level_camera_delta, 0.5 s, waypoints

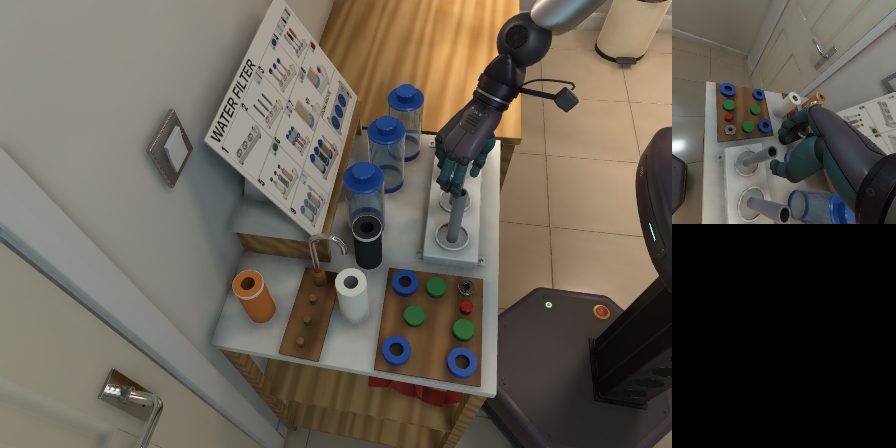R 164 647 527, 0 100 -3, -75 -2 -67, 39, tips 15 19 124, 23 75 126, 6 70 124, -10 40 66, -22 39 60. Base. Camera 868, -8 82 57, 100 9 0

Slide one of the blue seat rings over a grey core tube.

R500500500500500500532t500469498i492530497m500473451r500500499l500500500 B500500500
